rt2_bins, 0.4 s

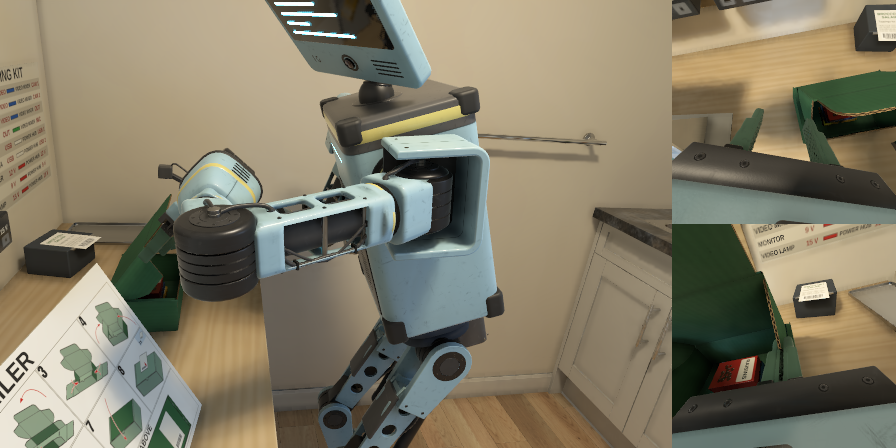R 527 -150 103, 96 10 -26, 10 -100 -1, 2. L 485 100 203, 64 0 -77, -25 -95 -21, 56. Base. Camera 280 943 599, -15 -92 -36, -99 12 9

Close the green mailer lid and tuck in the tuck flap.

0 128 128 128 128 128 128 254 138 127 136 155 145 85 125 128 128 128
